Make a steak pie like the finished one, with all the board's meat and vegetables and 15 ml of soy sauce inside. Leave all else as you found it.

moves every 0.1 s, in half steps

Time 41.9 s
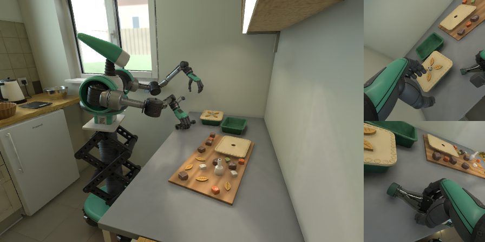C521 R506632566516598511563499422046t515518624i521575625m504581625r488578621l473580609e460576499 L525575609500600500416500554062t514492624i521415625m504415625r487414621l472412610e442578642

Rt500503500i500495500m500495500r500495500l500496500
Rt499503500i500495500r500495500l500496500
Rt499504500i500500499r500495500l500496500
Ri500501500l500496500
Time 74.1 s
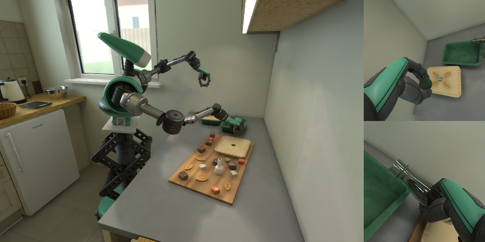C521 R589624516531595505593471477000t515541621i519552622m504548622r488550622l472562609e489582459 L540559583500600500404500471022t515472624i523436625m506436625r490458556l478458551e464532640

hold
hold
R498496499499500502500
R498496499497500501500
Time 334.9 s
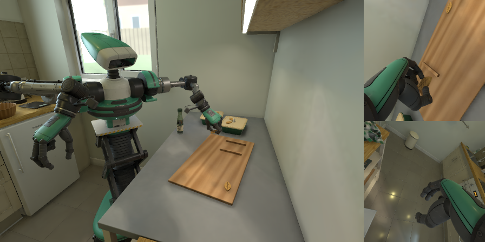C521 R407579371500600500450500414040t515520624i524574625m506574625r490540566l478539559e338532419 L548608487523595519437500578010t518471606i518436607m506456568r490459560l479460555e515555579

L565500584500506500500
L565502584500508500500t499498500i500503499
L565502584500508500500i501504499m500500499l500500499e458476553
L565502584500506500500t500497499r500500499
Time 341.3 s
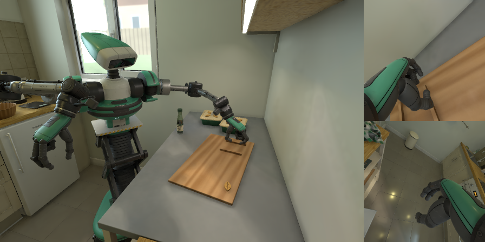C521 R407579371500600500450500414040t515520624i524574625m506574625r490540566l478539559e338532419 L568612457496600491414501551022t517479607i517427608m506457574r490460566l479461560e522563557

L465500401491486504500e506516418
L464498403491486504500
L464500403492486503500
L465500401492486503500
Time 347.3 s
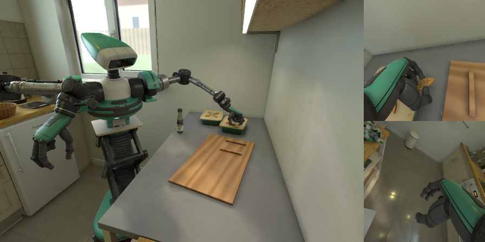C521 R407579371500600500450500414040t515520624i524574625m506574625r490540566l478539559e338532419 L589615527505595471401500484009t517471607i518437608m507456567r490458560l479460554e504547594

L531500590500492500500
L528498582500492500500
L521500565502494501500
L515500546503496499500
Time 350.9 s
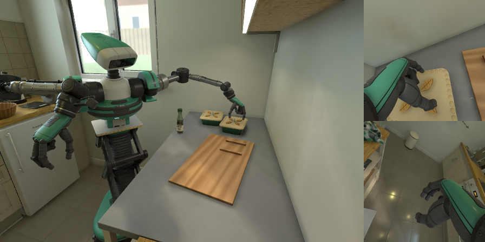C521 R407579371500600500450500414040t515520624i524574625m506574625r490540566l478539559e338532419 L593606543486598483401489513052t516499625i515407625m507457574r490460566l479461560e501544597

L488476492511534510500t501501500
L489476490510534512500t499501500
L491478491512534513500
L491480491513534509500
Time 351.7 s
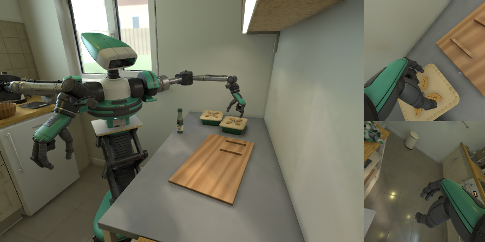C521 R407579371500600500450500414040t515520624i524574625m506574625r490540566l478539559e338532419 L587598541474596513422471555053t515500625i515407626m507457574r490460566l479461560e508549590

L492500494517532497500
L491500491517534497500
L492500494517534497500
L490500493516532499500
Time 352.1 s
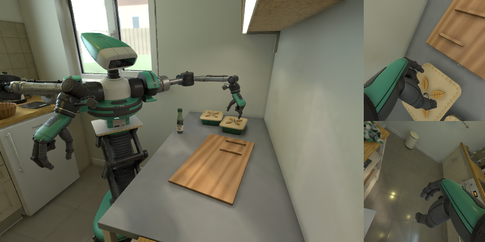C521 R407579371500600500450500414040t515520624i524574625m506574625r490540566l478539559e338532419 L586599540481593531437465569053t515500625i515407626m507457574r490460566l479461560e510550587

L490500493516532499500
L489500495517532497500
L489500495517534497500
L489502495516534499500
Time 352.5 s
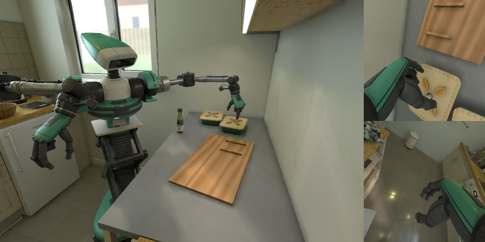C521 R407579371500600500450500414040t515520624i524574625m506574625r490540566l478539559e338532419 L584599539492589546455456578053t515500625i515407626m507457574r490460566l479461560e512551585

L490502493516532499500
L489500495516532499500
L489500495516534499500
L489502495516534499500
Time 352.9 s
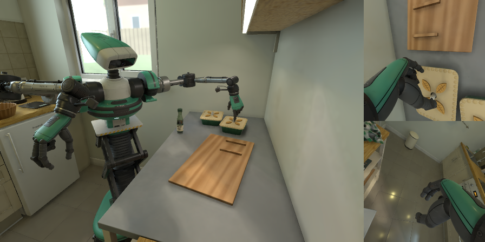C521 R407579371500600500450500414040t515520624i524574625m506574625r490540566l478539559e338532419 L582599538506582557475446581053t515500625i515407626m507457574r490460566l479461560e512551584

L489502495516532499500
L488500496516532499500
L488500496516532499500
L490502497516530499500
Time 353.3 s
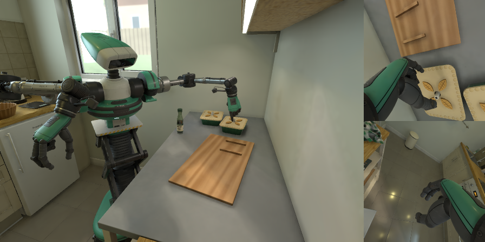C521 R407579371500600500450500414040t515520624i524574625m506574625r490540566l478539559e338532419 L581599538521575563494437577053t515500625i515407626m507457574r490460566l479461560e513552583

L490502497515528501500
L493500496511522501500
L495500497507516499500
L497500501504508500500
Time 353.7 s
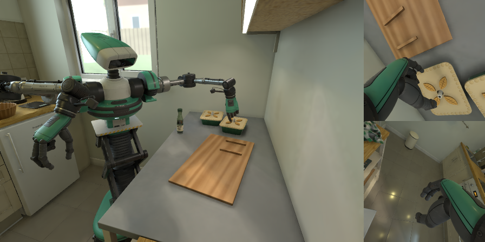C521 R407579371500600500450500414040t515520624i524574625m506574625r490540566l478539559e338532419 L580599537531570565505431572053t515500625i515407626m507457574r490460566l479461560e513552583

hold
hold
L497520496
L494542495
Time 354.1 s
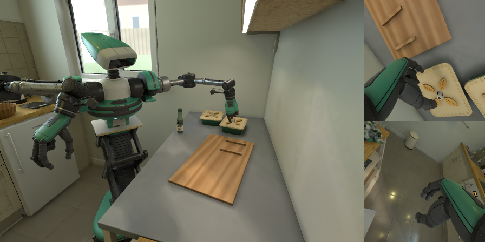C521 R407579371500600500450500414040t515520624i524574625m506574625r490540566l478539559e338532419 L579602537531569565505431572053t515500625i515407626m507457574r490460566l479461560e513552583

L493554496
L496554498
L499552502
L501546503
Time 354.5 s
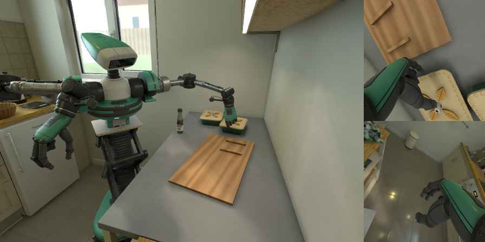C521 R407579371500600500450500414040t515520624i524574625m506574625r490540566l478539559e338532419 L579614537531569565505430572053t515500625i515407626m507457574r490460566l479461560e513552583

L504530511
L509512518
L512504524
L511500526
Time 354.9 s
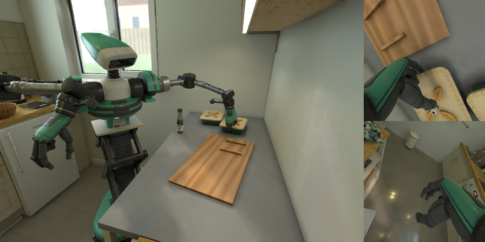C521 R407579371500600500450500414040t515520624i524574625m506574625r490540566l478539559e338532419 L581617541531569565505431572053t515500625i515407626m507457574r490460566l479461560e513552583

L513498527
L515500528
L519500534
L519502537i500506501e495502509
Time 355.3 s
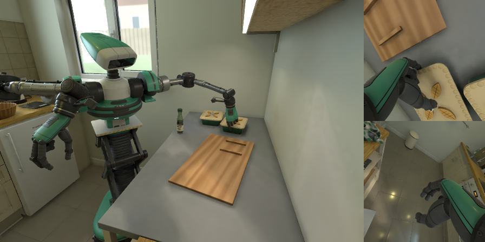C521 R407579370500600500450500414040t515520624i524574625m506574625r490540566l478539559e337532419 L584616546531570564506431572055t515500625i515403625m507457574r490460566l479461560e512551585

L518502536i500507501
L517500533
L517500533i500507501
L518500531
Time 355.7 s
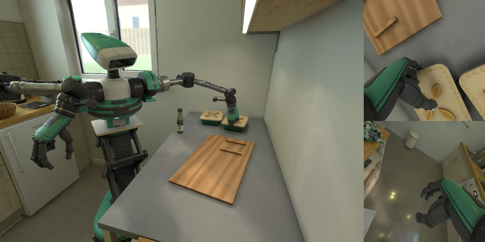C521 R407579370500600500450500414040t515520624i524574625m506574625r490540566l478539559e338532419 L587617552531570564506431572054t515500625i515405625m507457574r490460566l479461560e511551586

L517500533i500507501
L517498533
L517498533
L517498533i499507501
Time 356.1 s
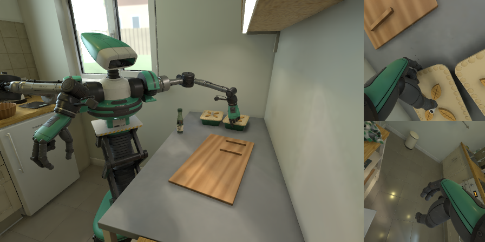C521 R407579371500600500450500414040t515520624i524574625m506574625r490540566l478539559e338532419 L590617558531570564506431572054t515500625i515406625m507457574r490460566l479461560e511551586

L517498533
L517498533501500498500
L517498533i500507500
L516498531
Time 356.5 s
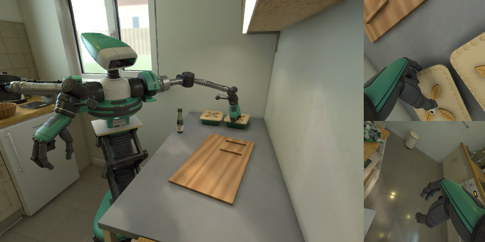C521 R407579371500600500450500414040t515520624i524574625m506574625r490540566l478539559e338532419 L594617565531570564506431572053t515500625i515407625m507457574r490460566l479461560e511551587

L516498531
L514498525
L508498515
hold
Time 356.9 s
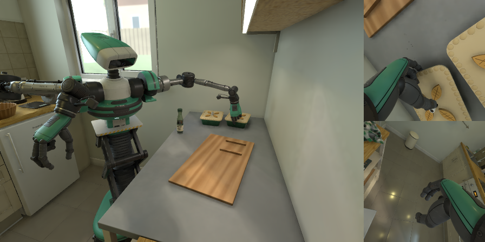C521 R407579371500600500450500414040t515520624i524574625m506574625r490540566l478539559e338532419 L596617569531570564506431572053t515500625i515408625m507457574r490460566l479461560e511551586

Li500505501
L499498502
Li500504501
hold
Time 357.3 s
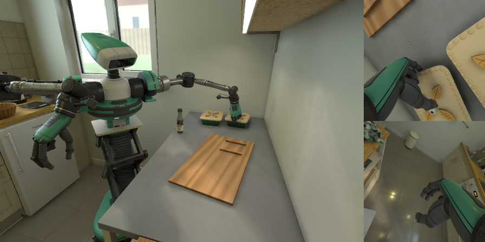C521 R407579371500600500450500414040t515520624i524574625m506574625r490540566l478539559e338532419 L596617569531570565505431572052t515500625i515408626m507457574r490460566l479461560e511551586

Li500503500
hold
hold
Li500502500
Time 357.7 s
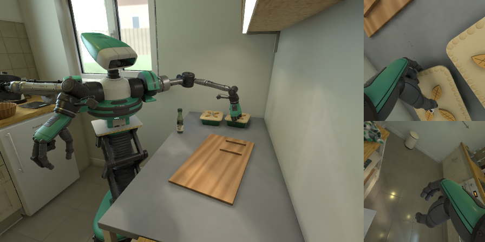C521 R407579371500600500450500414040t515520624i524574625m506574625r490540566l478539559e338532419 L596617569531570565505431572052t515500625i515409625m507457574r490460566l479461560e511551586

hold
Li500501501
hold
hold
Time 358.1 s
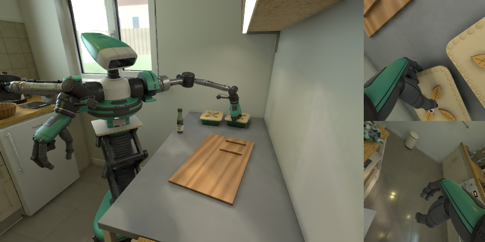C521 R407579371500600500450500414040t515520624i524574625m506574625r490540566l478539559e338532419 L596616569531570565505431572052t515500625i515408626m507457574r490460566l479461560e511551586

Li501500500
hold
Li500499499
hold
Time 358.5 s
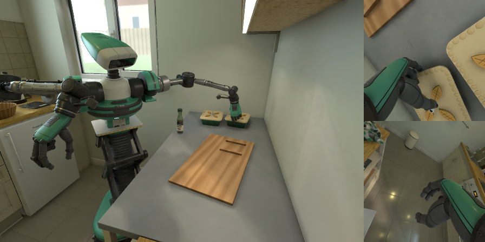C521 R407579371500600500450500414040t515520624i524574625m506574625r490540566l478539559e338532419 L596616569531570565505431572053t515500625i515408626m507457574r490460566l479461560e511551586

hold
Li500499500
hold
hold
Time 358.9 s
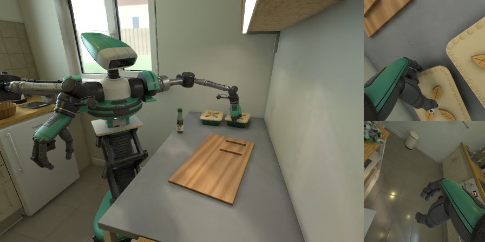C521 R407579371500600500450500414040t515520624i524574625m506574625r490540566l478539559e338532419 L596616569531570565505431572053t515500625i515407625m507457574r490460566l479461560e511551586

hold
hold
hold
hold
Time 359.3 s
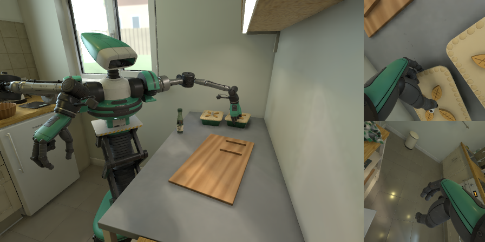C521 R407579371500600500450500414040t515520624i524574625m506574625r490540566l478539559e338532419 L596616569531570565505431572053t515500625i515407625m507457574r490460566l479461560e511551586

hold
hold
hold
hold
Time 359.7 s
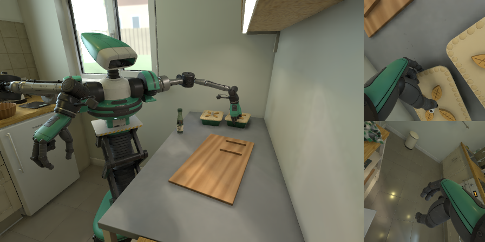C521 R407579371500600500450500414040t515520624i524574625m506574625r490540566l478539559e338532419 L596616569531570565505431572053t515500625i515407625m507457574r490460566l479461560e511551586

hold
hold
hold
hold
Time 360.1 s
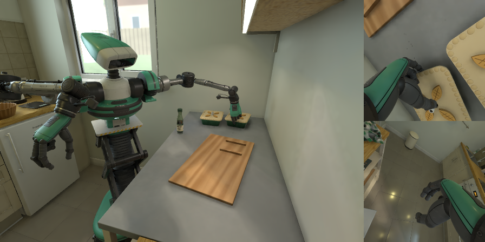C521 R407579371500600500450500414040t515520624i524574625m506574625r490540566l478539559e338532419 L596616569531570565505431572053t515500625i515407625m507457574r490460566l479461560e511551586

hold
hold
hold
hold
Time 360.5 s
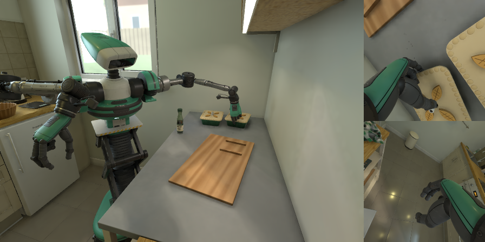C521 R407579371500600500450500414040t515520624i524574625m506574625r490540566l478539559e338532419 L596616569531570565505431572053t515500625i515407625m507457574r490460566l479461560e511551586

hold
hold
Rt500498500i500501500m500502500 L492498485
Rt500493500i500507500m500507500 L484492469
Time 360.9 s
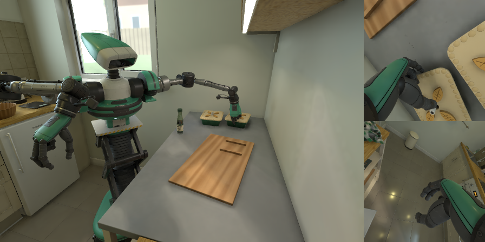C521 R407579371500600500450500414041t515519624i524575625m506575625r490540566l478539559e338532419 L595616567532570565505431572053t515500625i515407625m507457574r490460566l479461560e511551586

Rt500487500i500512500m500512500 L487470473
Rt500483500i500516500m500516500 L493446483
Rt500486500i500514500m500514500 L495430488497498501500
Rt500491500 L496424491494498504500t500503500i500496500
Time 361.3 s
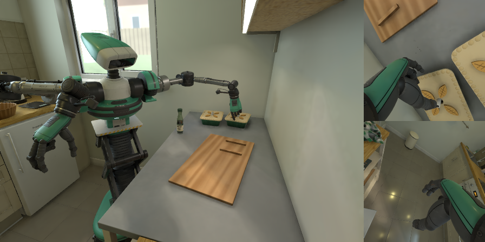C521 R407579371500600500450500414076t515502624i524592625m506592626r490540566l478539559e338532419 L593604563531571564505432573053t515500625i515407625m507457574r490460566l479461560e510549587

L494420486488496505500t500506500i500494500
L492418480480494508500
L489416477475494510500
L489420477475494510500
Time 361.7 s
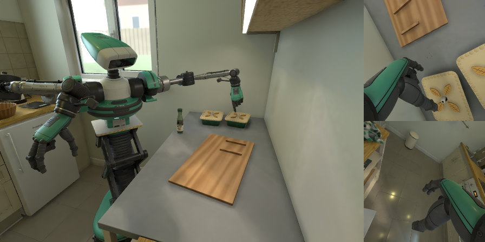C521 R407579371500600500450500414080t515499624i524594625m506594625r490540566l478539559e338532419 L591587558524581553506445583062t515506625i515401625m507457574r490460566l479461560e511549586

L491436482480494508500
L495456488487496507500
L498478495494498504500
L499494497
